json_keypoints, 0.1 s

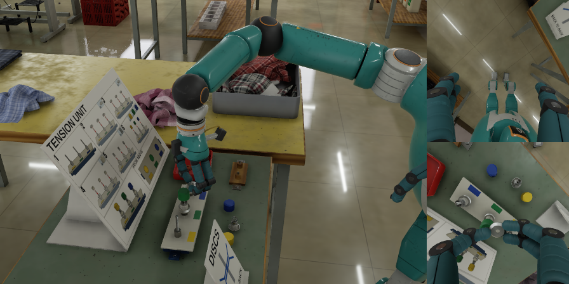R 556 -412 121, 0 0 -100, 9 100 0, 17, tips 0 -19 130, 12 15 130, -12 15 130. L 435 63 284, 0 0 -100, 0 -100 0, 126, tips 0 75 145, 12 -74 147, -12 -74 147. Camera 1033 243 734, -54 -66 -52, -77 63 0
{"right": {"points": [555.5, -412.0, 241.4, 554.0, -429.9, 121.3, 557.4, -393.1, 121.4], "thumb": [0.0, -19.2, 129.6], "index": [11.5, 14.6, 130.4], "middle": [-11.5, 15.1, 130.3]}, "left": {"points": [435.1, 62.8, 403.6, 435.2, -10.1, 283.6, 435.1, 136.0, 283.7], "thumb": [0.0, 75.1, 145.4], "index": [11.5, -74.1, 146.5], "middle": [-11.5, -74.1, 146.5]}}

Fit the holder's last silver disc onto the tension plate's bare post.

{"right": {"points": [594.1, -393.0, 240.4, 596.4, -404.4, 120.4, 594.2, -382.6, 120.3], "thumb": [0.0, -15.7, 128.1], "index": [11.5, 11.6, 129.2], "middle": [-11.5, 12.5, 129.2]}, "left": {"points": [435.2, 63.4, 403.8, 435.3, -9.7, 283.8, 435.1, 136.4, 283.8]}}
